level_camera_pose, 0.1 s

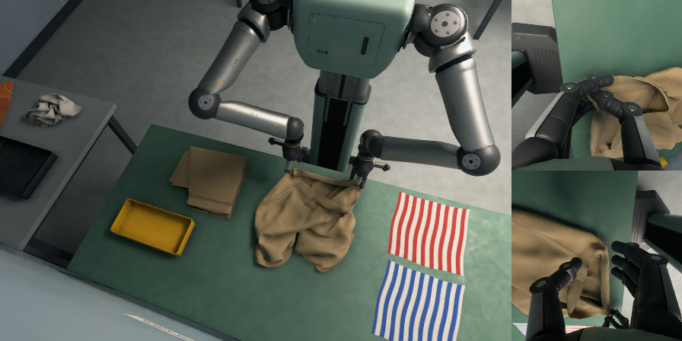R 28 1188 655, -3 100 -6, 33 6 94, 44, tips 0 -32 145, 23 30 146, 0 30 146, -23 30 146. L 287 1247 588, -9 97 -24, -33 -25 -91, 0, tips 0 -1 140, 23 14 139, 0 -14 150, -23 -1 142. Base. Camera 1280, -9 88 47, 100 10 0
R507797414497600494533506594044t500500500i500500500m500500500r500500500 L572812397491597476467475409000t500500500i500500500m500500500r500500500 B500500500

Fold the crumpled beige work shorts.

R505794410498600499533502594044r500501500 Lt500485490m500526488r500502499
